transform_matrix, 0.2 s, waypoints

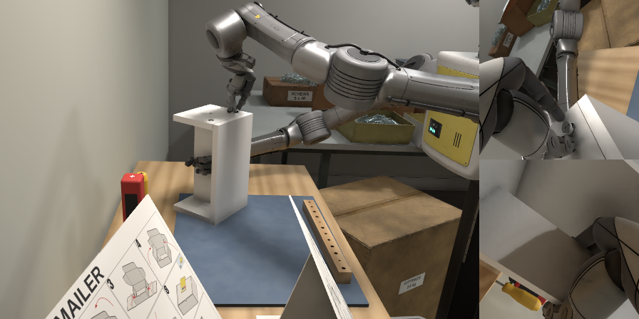R 770 -117 139, 76 65 -3, -65 76 -1, 20, tips 15 25 131, 24 66 131, 7 55 131, -11 64 130. L 665 -145 307, 18 -16 -97, 65 76 -1, 12, tips 15 -31 135, 16 -70 135, 7 -48 72, -11 -44 65. Base. Camera 805 1023 590, -13 -93 -35, -99 12 6
right matrix: -0.017 -0.648 0.761 0.770 -0.030 0.761 0.648 -0.117 -0.999 -0.012 -0.032 0.139; gripper: 0.020; thumb: 0.015 0.025 0.131; index: 0.024 0.066 0.131; middle: 0.007 0.055 0.131; ring: -0.011 0.064 0.130
left matrix: -0.741 0.648 0.175 0.665 0.629 0.762 -0.156 -0.145 -0.234 -0.005 -0.972 0.307; gripper: 0.012; thumb: 0.015 -0.031 0.135; index: 0.016 -0.070 0.135; middle: 0.007 -0.048 0.072; ring: -0.011 -0.044 0.065
base: 0.000 0.000 0.000

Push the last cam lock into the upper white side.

right matrix: -0.015 -0.648 0.762 0.770 -0.030 0.762 0.647 -0.118 -0.999 -0.014 -0.031 0.135; gripper: 0.005; thumb: 0.008 0.067 0.116; index: 0.023 0.053 0.128; middle: 0.006 0.049 0.129; ring: -0.010 0.060 0.129
left matrix: -0.741 0.648 0.175 0.665 0.629 0.762 -0.155 -0.145 -0.234 -0.005 -0.972 0.307; index: 0.015 -0.070 0.135; middle: 0.006 -0.047 0.079; ring: -0.011 -0.043 0.071
